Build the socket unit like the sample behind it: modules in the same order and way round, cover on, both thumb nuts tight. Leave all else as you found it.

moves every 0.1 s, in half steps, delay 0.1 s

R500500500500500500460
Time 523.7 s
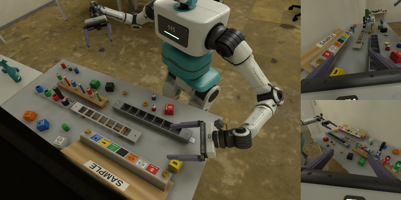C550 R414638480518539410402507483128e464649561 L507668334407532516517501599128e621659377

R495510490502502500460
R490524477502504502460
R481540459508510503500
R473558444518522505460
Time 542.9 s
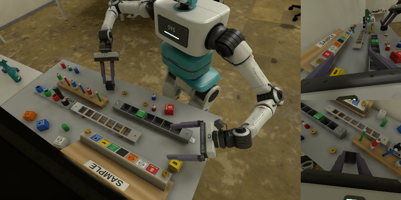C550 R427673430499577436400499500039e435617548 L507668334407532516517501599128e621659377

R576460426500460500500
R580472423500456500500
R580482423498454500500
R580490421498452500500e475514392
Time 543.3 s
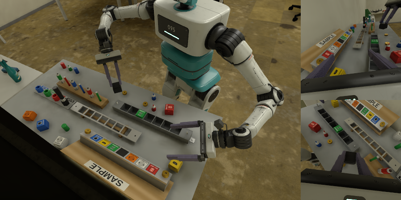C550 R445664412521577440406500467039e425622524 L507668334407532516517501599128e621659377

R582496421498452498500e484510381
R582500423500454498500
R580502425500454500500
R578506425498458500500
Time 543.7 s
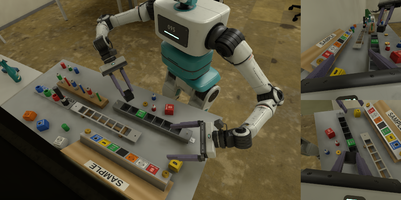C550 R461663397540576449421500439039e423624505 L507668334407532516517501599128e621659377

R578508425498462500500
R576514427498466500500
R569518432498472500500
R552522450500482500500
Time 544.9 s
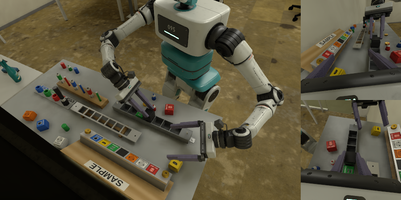C550 R486670372556576468450500413039e434628467 L507668334407532516517501599128e621659377

R500508500500500502500
R500512500
R500514500
R500514500
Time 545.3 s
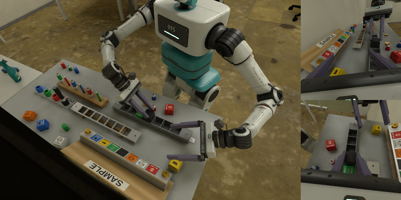C550 R486672372555577468450500413039e434628467 L507668334407532516517501599128e621659377

hold
R500504500
hold
R500500500
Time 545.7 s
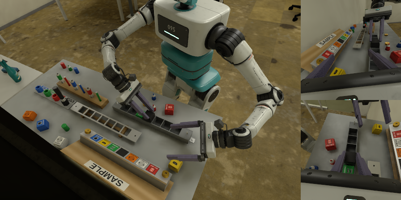C550 R486674372555577468450500413039e434629467 L507668334407532516517501599128e621659377

R500500500
R500510500
R500520500
R500524500
R498524500
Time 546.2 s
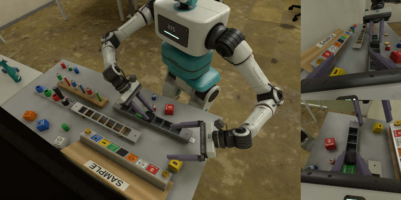C550 R486677372555577468450500413039e435631468 L507668334407532516517501599128e621659377

R500518500
R500510500500500502510
R500504500
hold
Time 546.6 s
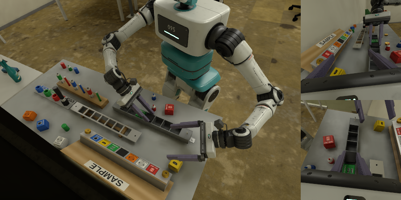C550 R486680372555577468450499413039e435632468 L507668334407532516517501599128e621659377

hold
hold
hold
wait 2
R499480516 L505474508
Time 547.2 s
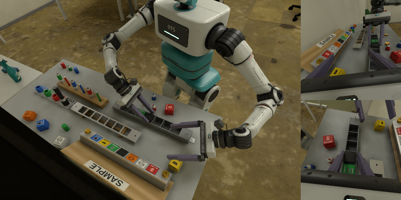C550 R486680372555577468450499413049e435632468 L507668334407532516517501599128e621659377

R499456534 L511450515
R503436556 L513442517
R510432569 L511448515
R511444563 L507468509
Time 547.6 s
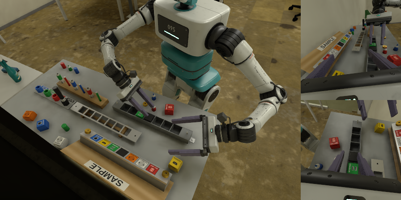C550 R486672379555577468450499413049e431629473 L509660336407532515517501599128e624656377

R510460547
R506480526
R503494508
hold
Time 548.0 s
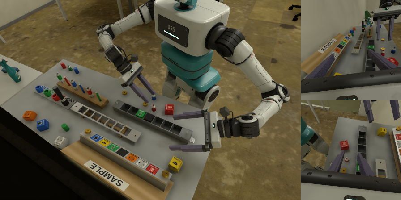C550 R488663390554577468450499413049e427625481 L509656337407532516517501599128e625655377

hold
B500500501
B500500505
B500500511
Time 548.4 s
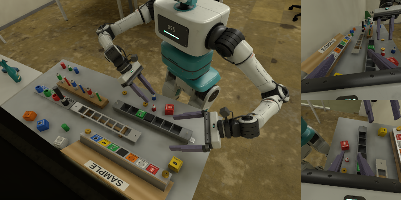C550 R488663390555577468451499413049e427625480 L510656337407532515517501599128e625655377

B500500516
B500500522
R502500500 B500500527
B500500533
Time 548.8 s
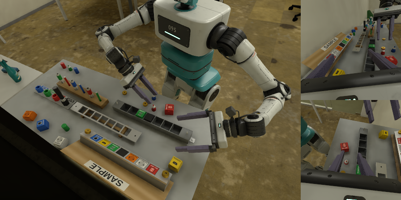C550 R492663387556577471455499411049e426625475 L515656336406532511512501599128e629655381

B500500538
L502500500 B500500543
B500500547
B500500552
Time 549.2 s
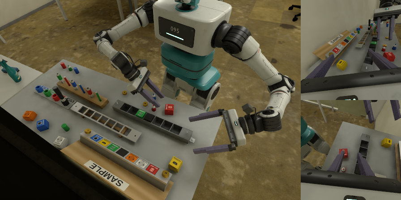C550 R501663381559577477465499406049e426625462 L530656333405532500501501600128e638655391

B500500556
B500500560
B500500564
B500500568
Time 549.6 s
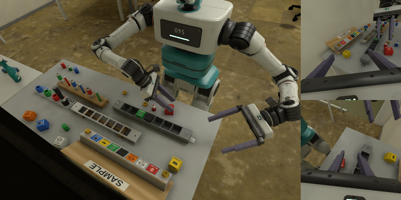C550 R518663374562577489484499401049e430625436 L556656333407532482482501598128e652655413

R502500500 L502500500 B500500572
B500500574
B500500576
B500500579
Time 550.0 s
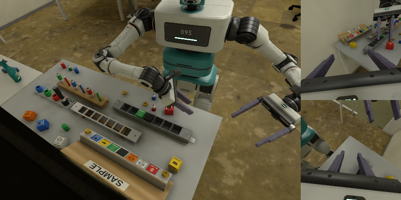C550 R539663370563577503506499400049e439625410 L585656338413532462460501592128e661655438

B500500581
B500500583
B500500584
B500500585
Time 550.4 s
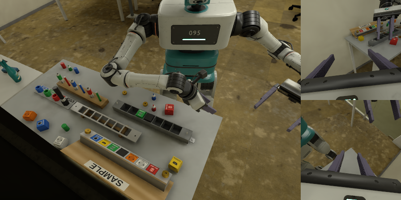C550 R560663371561577517527499404049e452625391 L612656350423532444441501581128e664655460

B500500585
B500500585
B500500584
B500500584
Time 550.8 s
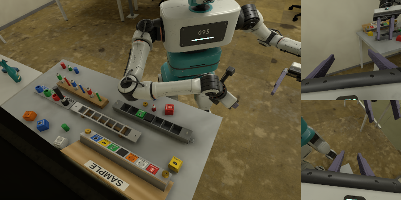C550 R586663379553577534554499416049e480625365 L642656374443532424420501561128e659655498

B500500583
B500500582
B500500580
B500500578
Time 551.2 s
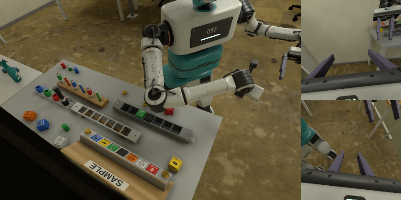C550 R604663390545577545571499430049e500625354 L660656398461532414409501542128e651655519

B500500576
B500500573
B500500570
B500500566
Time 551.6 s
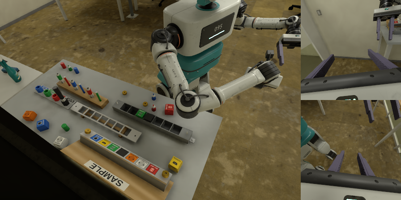C550 R621663408532577555587499451049e534625346 L674656429485532406401501517128e631655546

L500500498 B500500562
B500500559
R500500498 B500500555
B500500550
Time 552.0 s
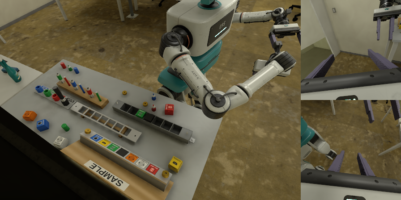C550 R631663423521577560595499468049e555625346 L678656454502532405400501498128e615655560

B500500545
B500500541
L500500498 B500500536
B500500530
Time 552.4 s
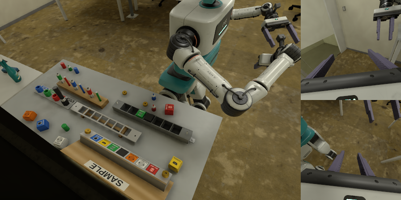C550 R636663435513577562598499481049e570625348 L678656472515532406401501484128e603655569

B500500524
B500500519
B500500514
R500500498 L500500498 B500500509
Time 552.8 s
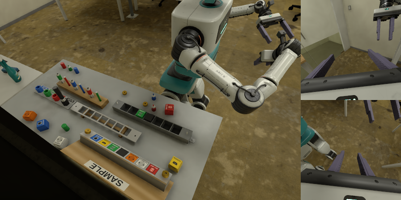C550 R638663441508577563599499488049e578625349 L678656481522532408403501478128e596655572

B499500503
B492500500
B481500500
B468500500
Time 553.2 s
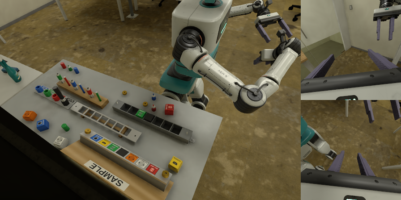C550 R636663443507577563599500489049e575625351 L676656483522532408403501477128e593655574

B456500500
B447500500
B441500500
B438500500
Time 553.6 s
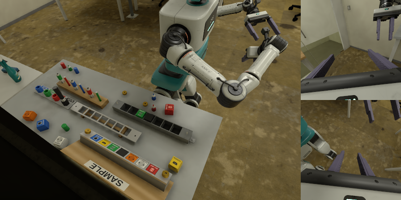C550 R618663452508577563599499489049e556625362 L658656492522532408403501477128e573655584

B437500500
B440500500
B445500500
B453500500
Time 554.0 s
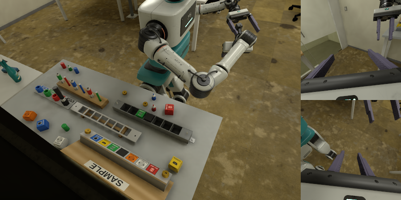C550 R594663465508577563599499489049e532625374 L634655506523532408403501477128e550655597

B463500500
B475500500
B487500500
B497500497
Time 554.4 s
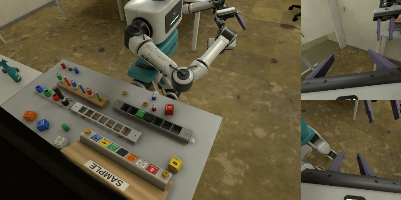C550 R581663472508577563599499489049e522625380 L621655513523532408403501476128e539655603

B501500489
B501500477
L500500498 B500500465
R498500498 B499500454
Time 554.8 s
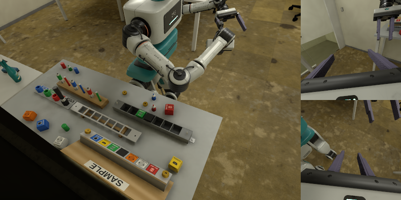C550 R580663468511577562599499484049e514625378 L622656506518532407402501481128e546655599

B499500446
L500500498 B500500438
B500500432
B500500427
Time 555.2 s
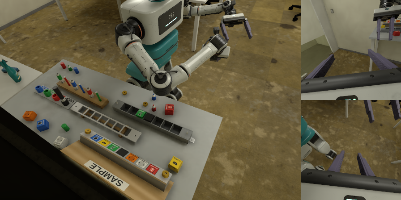C550 R574663452521577560594499467049e492625376 L622656483502532405400501499128e565655587

B500500424
B500500422
B500500423
B500500426
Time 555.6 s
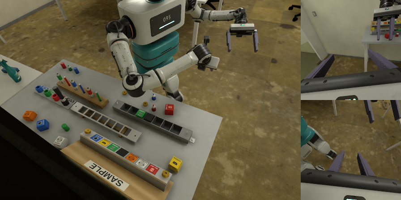C550 R562663434535577553584499446049e464625378 L615656452480532407402501522128e584655567

B500500431
B500500436
B500500444
B500500453
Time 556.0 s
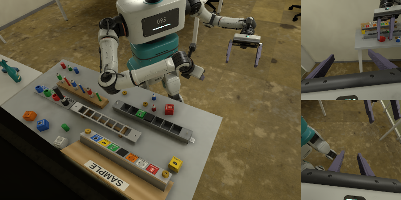C550 R547663420545577545571499430049e441625386 L603656427461532414409501542128e596655547

B500500462
B500500473
L502500502 B500500485
R502500502 L502500504
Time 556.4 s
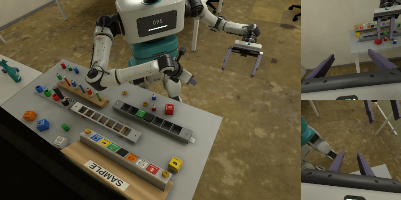C550 R539663415549577540564499423049e432625390 L596656416452532418414501551128e600655537

hold
hold
hold
R480486498500500500509
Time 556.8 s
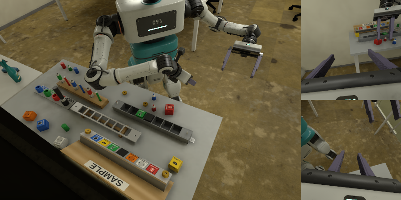C550 R539663415549577540564499423049e432625390 L596656416452532418414501551128e600655538

R455470496498502502500
R429454492498504502500
R411444489498506504500
R401450488497508506500
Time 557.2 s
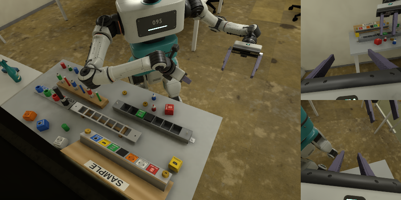C550 R531657414549578538562499422049e424622390 L596656416452532418414501551128e600655538

R395460487497508506500
R389476487497508506500
R385488487497508508500
R385496487497508508500
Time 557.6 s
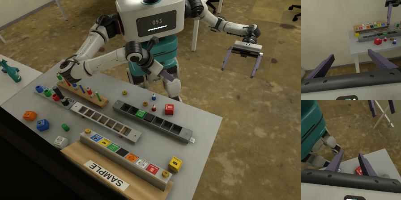C550 R505648411548582531556498417058e398616398 L596656416452532418414501551128e600655538

R385500487497510508500
R383502488497512510500
R382502486495512510500
R384502485495510510500
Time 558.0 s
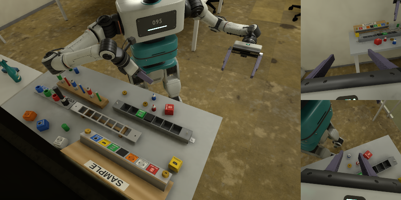C550 R483648408546585525550499413058e382614410 L596656416452532418414501551128e600655538

R384500485497512512500
R382500486497512512500
R382500486495512512500
R383502488495514512500
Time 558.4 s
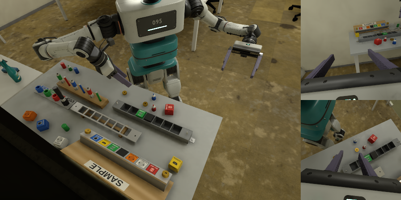C550 R454648405541590517541499409058e364606435 L596656416452532418414501551128e600655538

R382500486497514512500
R384500485497514512500e478482580
R384502485497514512500e486490571
R382500486497514514500
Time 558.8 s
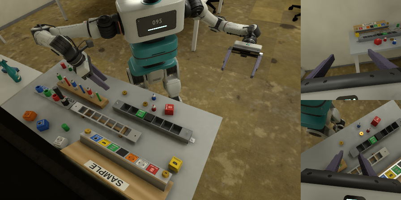C550 R431648402536593511532499405058e360602451 L596656416452532418414501551128e600655538

R382500486497514514500
R384502485497514514500
R382502486497514514500
R382500486497514514500
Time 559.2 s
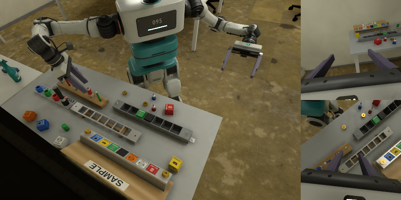C550 R403648399527596505520500402058e358599465 L596656416452532418414501551128e600655538

R382500484499514512500
R382502486499514512500e501498508
R384502483499512514500e500502502
R384500483499512514500e499500492
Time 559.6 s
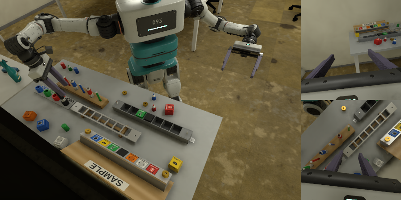C550 R377648396519598502510500400058e359598468 L596656416452532418414501551128e600655538

R384500483499512512500
R384502483499512512500
R384508483499512512500
R388522483499510512500
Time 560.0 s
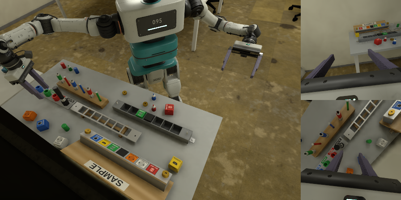C550 R354648394512599501502500400058e359597466 L596656416452532418414501551128e600655538

R394540483499510512500
R406564484499510510500
R416580485499508510500
R425588486501508510500
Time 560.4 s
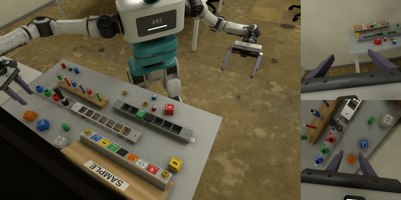C550 R329658391505600500493500400058e359599457 L596656416452532418414501551128e600655538

R433586487501508508500
R451572490498504506500
R469554492
R487528493
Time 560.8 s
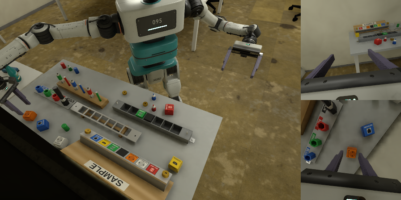C550 R316675390501600500489500401058e360602450 L596656416452532418414501551128e600655538

R498510494
R500502498500500502500
hold
hold
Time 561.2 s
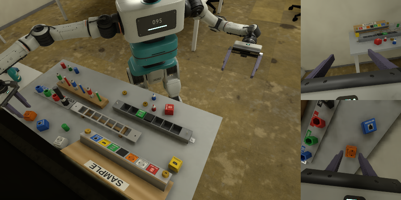C550 R315677389500600500489500401058e360602449 L596656416452532418414501551128e600655538

R500512500
R500524500
R500526500
R500520500
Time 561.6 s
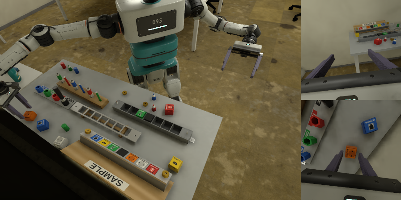C550 R315681389500600500489500401058e360603448 L596656416452532418414501551128e600655538

hold
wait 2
R500500500500500500472
hold
hold
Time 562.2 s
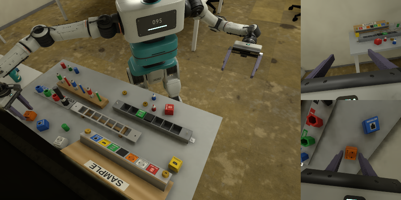C550 R315683389500600500489500401058e360603448 L596656416452532418414501551128e600655538

hold
hold
hold
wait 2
R510480497e497504510
